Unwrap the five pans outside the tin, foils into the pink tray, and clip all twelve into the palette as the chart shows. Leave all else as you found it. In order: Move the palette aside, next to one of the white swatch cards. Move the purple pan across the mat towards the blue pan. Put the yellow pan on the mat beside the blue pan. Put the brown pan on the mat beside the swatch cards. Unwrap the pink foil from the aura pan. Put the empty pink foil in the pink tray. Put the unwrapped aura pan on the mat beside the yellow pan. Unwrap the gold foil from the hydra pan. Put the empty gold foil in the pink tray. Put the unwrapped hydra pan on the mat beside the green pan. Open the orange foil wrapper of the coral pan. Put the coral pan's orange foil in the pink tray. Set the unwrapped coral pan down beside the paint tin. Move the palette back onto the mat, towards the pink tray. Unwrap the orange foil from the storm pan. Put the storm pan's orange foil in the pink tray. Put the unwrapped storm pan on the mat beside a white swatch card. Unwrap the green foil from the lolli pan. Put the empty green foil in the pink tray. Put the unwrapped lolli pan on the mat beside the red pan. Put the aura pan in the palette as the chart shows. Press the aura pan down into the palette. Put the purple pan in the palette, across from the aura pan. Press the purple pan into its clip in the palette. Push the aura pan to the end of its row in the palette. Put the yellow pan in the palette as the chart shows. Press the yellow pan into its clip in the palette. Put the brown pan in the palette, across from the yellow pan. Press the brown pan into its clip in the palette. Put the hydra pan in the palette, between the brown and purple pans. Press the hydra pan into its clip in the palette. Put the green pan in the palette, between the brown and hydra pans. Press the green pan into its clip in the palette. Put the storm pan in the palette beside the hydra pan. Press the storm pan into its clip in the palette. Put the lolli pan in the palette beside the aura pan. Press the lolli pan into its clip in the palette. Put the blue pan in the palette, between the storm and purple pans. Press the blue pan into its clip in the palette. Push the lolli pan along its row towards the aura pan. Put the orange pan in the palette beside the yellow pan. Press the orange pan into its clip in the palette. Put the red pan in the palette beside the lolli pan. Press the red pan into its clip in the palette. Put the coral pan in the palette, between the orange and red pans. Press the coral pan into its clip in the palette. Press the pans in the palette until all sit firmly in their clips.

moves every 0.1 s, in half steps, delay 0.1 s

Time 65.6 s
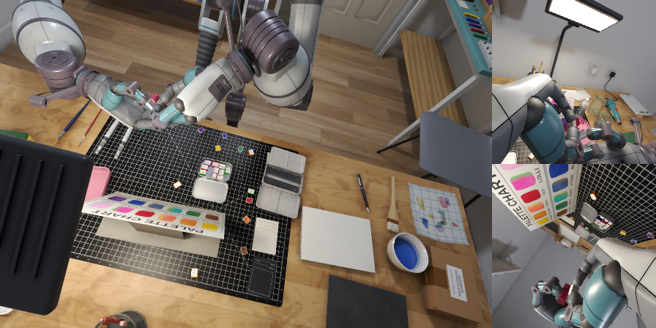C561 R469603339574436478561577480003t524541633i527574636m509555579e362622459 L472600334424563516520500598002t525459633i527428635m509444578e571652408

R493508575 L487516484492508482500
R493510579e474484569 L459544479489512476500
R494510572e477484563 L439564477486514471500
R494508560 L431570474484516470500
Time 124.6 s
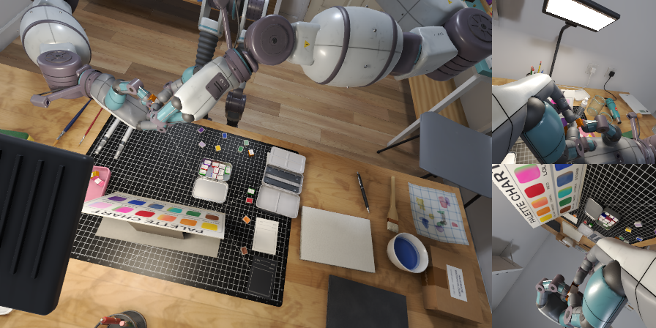C561 R473600336574436478561577480008t524538634i526579635m509554593e368628458 L470600335425564516521501598002t525458633i527428635m509444579e631567372

R506494499
hold
hold
hold
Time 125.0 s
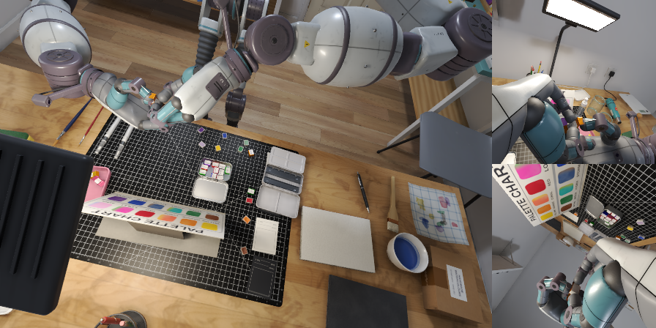C561 R474599335574436478561577480008t524538634i526579635m509554593e367627457 L470600335425564516521501598002t525458633i527428635m509444579e631567372

Rt500503500i500496500
Rt500504500i500495500
Rt501504500i501495500
Rt500500499i500499499
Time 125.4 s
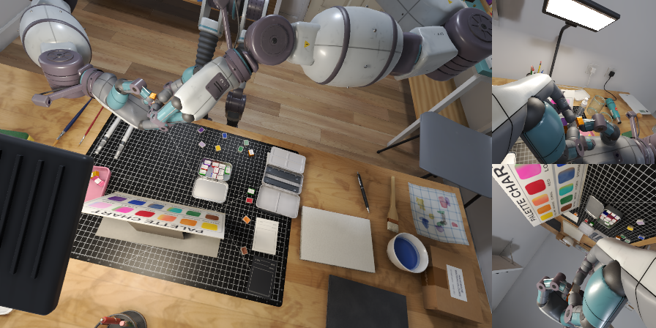C561 R474599335574436478561577480004t524540634i526576636m509554593e367627457 L470600335425564516521501598002t525458633i527428635m509444579e631567372

Rt501502498i501497498m500500498
Rt501505497i501495497m500499496
R497500499t501506497i501494497
R496504500t501506498i501493497m500500496
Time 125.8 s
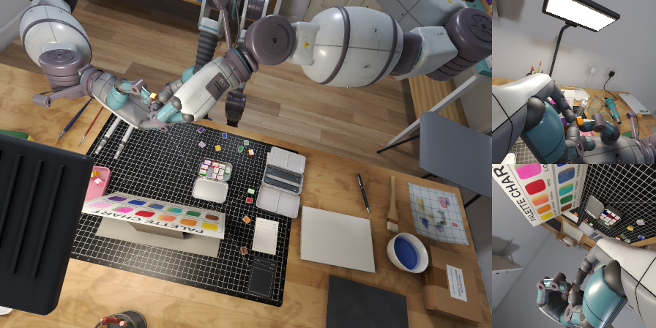C561 R474599335574436478561577480003t524541633i527575635m509553590e367627457 L470600335425564516521501598002t525458633i527428635m509444579e631567372

R492506502m500500496
R490508503t501506498m500500496
R489510504m500500496
R487514505m500500496
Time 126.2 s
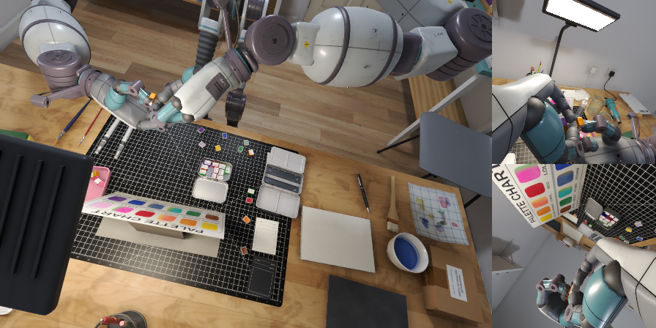C561 R473600336574436478561577480002t524541633i527574635m509553585e367627458 L470600335425564516521501598002t525458633i527428635m509444579e631567372

R487512505m500500496
hold
Rm500501497
hold
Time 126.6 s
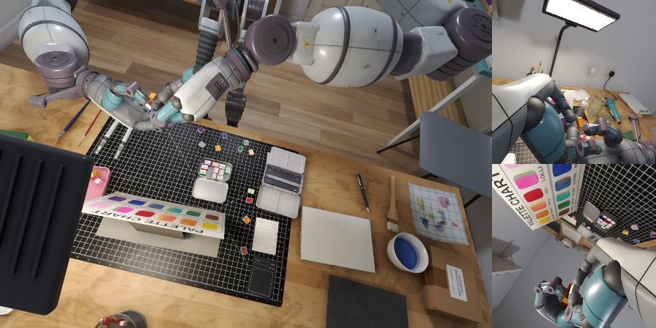C561 R471602336574436478561577480003t524541633i527574635m509554580e367627460 L470600335425564516521501598002t525458633i527428635m509444579e631567372

hold
R491508509m500502499 Lt500491497
R485516522 L500498500
R487516546 L505494497500498496500
R497508568 L508492493500494491500
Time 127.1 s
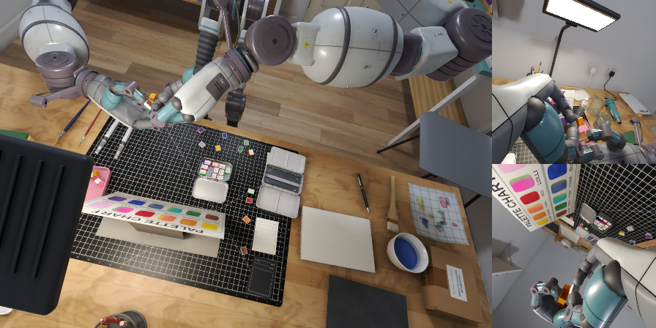C561 R469604339574436478561577480004t524541633i527574635m509556579e366627462 L470600335425564516521501598002t524458633i527428635m509444579e631567372

R503508588 L487510489498490485500
R504508598 L458536482499488478500
R502510599e474478585 L435556477501484472500e401514432
R502510595 L425564471500482468500e382512426
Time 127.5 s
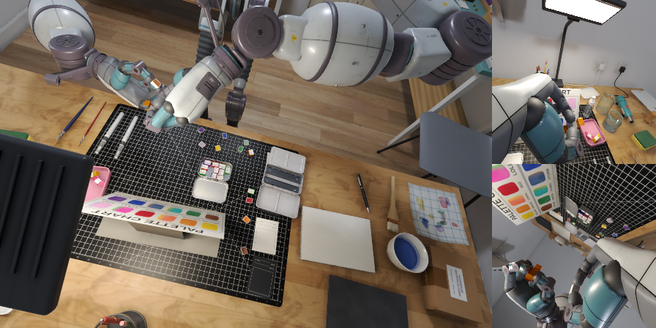C561 R469605358574436478561577479004t524541633i527574635m509556579e362626477 L467604332432573511514499599002t524458633i527428635m509444579e625567367

R501508584 L423566472500482466500e367512429
R502506570 L423566472500480466500e360512436
R501502552 L424566474500480466500e353508444
R501502536 L421568473500480466500e350506452
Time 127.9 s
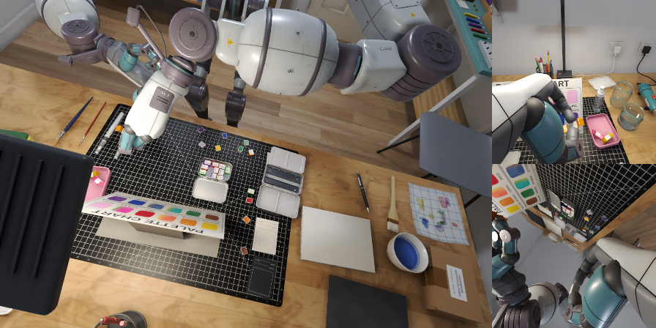C561 R469607374573436477561577479004t524541633i527574635m509556579e358621493 L452618326449586503501496600002t524458633i527428635m509444579e600570353

R501502518 L420568471500480466500e347506463
L420568471498480467500e344508474
R500500500 L422568470498480467500e343508484
L423570472498480467500e340510495
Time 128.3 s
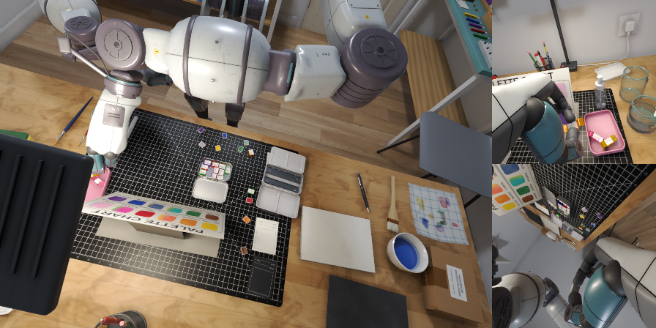C561 R469607377573435478561576479004t524541633i527574635m509556579e358619497 L437632319470595498487498599002t524458633i527428635m509444579e570571345

L423566472498482467500e341512506
L426564474499482469500e348514518
L443562479499484473500e371518523
L460556486498488480500e405518523
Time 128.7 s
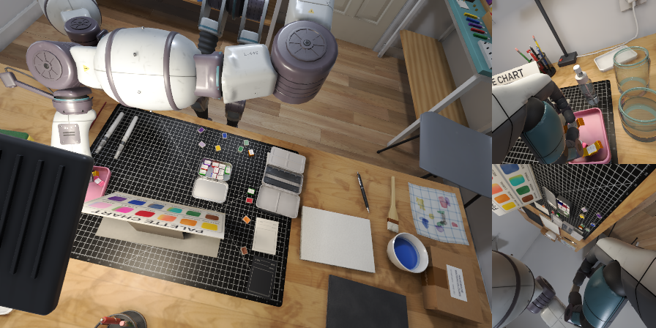C561 R469607377573435478561576479004t524541633i527574635m509556579e358619497 L423646314492600496474502597001t524458633i527428635m509444579e539574346

L482548492499492487500e443518518
L494536497
L502520499499498498500
hold
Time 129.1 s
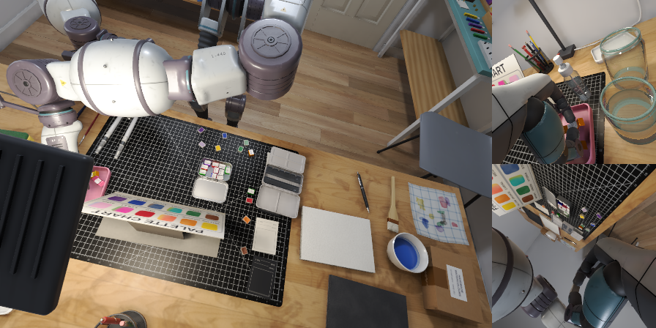C561 R469607377573436478561576479004t524541633i527574635m509556579e357619497 L419655312500600496470504595002t524458633i527428635m509444579e525577349

hold
L498500501
hold
hold
Lt500496498i501505497
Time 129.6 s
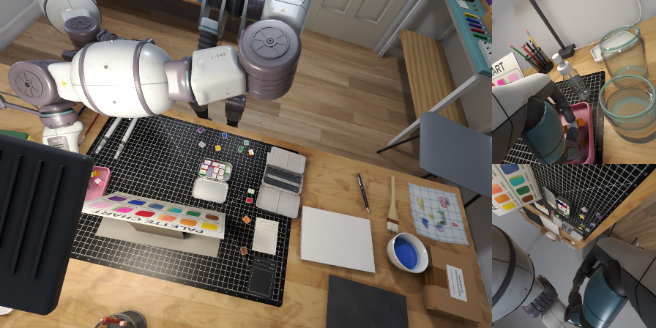C561 R469607377573436478561576479004t524541633i527574635m509556579e357619497 L419656312500600496470504595002t524458633i527428635m509444579e524578350

Lt500499500i500501500
Lt500501500i500499500
hold
Lt500502500i500498500m500500501
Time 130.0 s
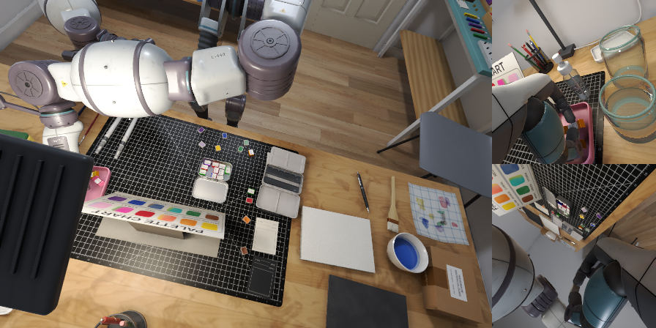C561 R469607377573436478561576479004t524541633i527574635m509556579e357619497 L419656312500600496470504595002t524458633i527428635m509444579e524578350

Lt500504500i499495500m500501506
Lt500505500i499493500m500500507
Lm500500507
Lm500500507
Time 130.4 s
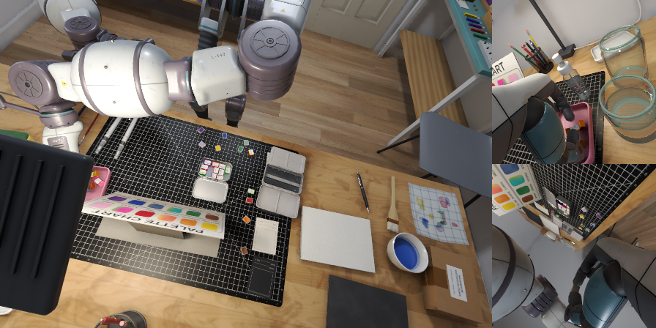C561 R469607377573436478561576479004t524541633i527574635m509556579e357619497 L419656312500600496470504595009t524463633i526422635m509445585e524578350

Lm500501506
L500490500m500501505
L502472499499502503500
L514452504499506510500
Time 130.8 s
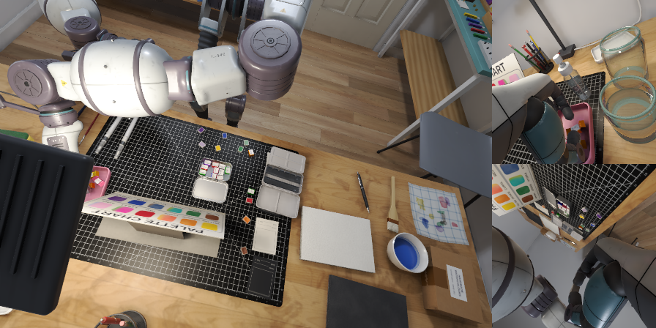C561 R469607377573436478561576479004t524541633i527574635m509556579e357619497 L419654312500600496470504595011t524464633i526420635m509446592e525578350

L535442513499512519500e585474476
L556436519500514525500e622474474
L573430524500518530500e649480480
L582430528501520531500e662488491
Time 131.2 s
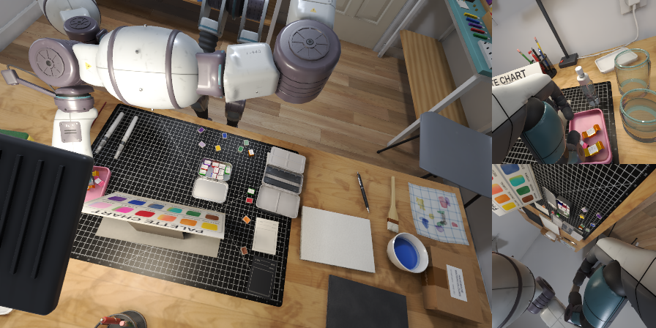C561 R469607377573436478561577479004t524541633i527574635m509556579e357619497 L427642315486599495477501597011t524464633i526420635m509446592e540573345

L582428528500520534500e667486501
R501498490 L582430528503520535500e663490513
R502496474 L583430530503520535500e662492525
R503490452 L582428528502520533500e659490536
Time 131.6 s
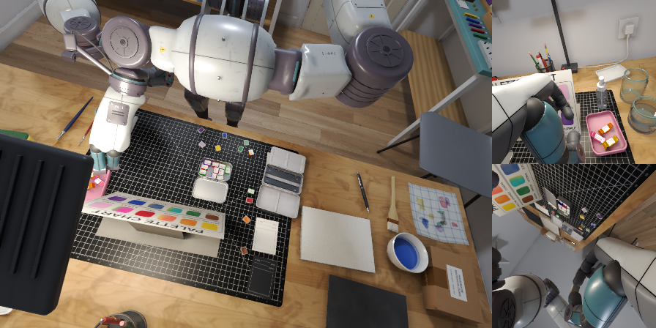C561 R469607376573436478561577480004t524541633i527574635m509556579e357619496 L442627321463593499492498600011t524464633i526420635m509446592e572571345

R507488434 L582430528500520534500e654490547
R510484419 L582432528501520536500e651490558
R511482407 L583432527503520535500
R509480401 L581432526503520535500
